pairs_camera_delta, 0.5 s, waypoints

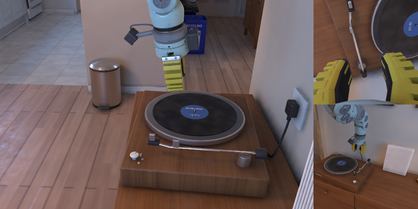R 44 -59 717, 16 81 57, 12 -58 80, 41. Camera 1345, 1 -88 -48

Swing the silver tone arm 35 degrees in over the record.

position x=-1 y=+41 z=+22 rotation rx=+0.0 ry=+0.1 rz=-0.1 grip=-1
